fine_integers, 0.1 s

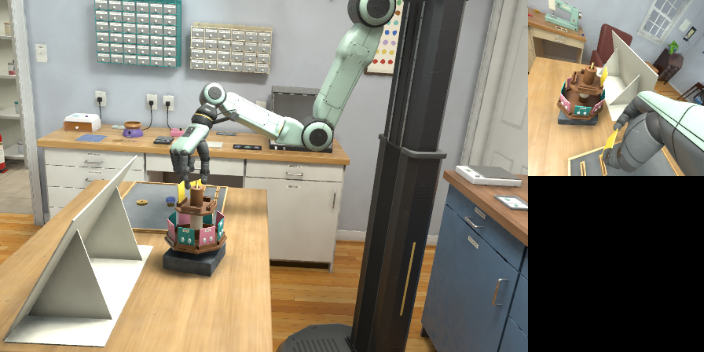R 587 80 169, -14 9 -99, 78 62 -6, 23, tips 19 26 149, 20 85 150, 8 52 86, -14 48 77. Base. Camera 639 1329 601, -19 -93 -31, -98 18 6
58704,8005,16881,-13024,-26714,-289,2313,1942,2618,14907,1962,8451,15023,800,5230,8605,-1368,4835,7709,0,0,0

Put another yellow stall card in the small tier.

58589,11269,19172,-16198,-24907,-312,1965,1947,2880,14876,1974,8124,14943,800,5230,8705,-1337,4836,7786,-8,-2,-2
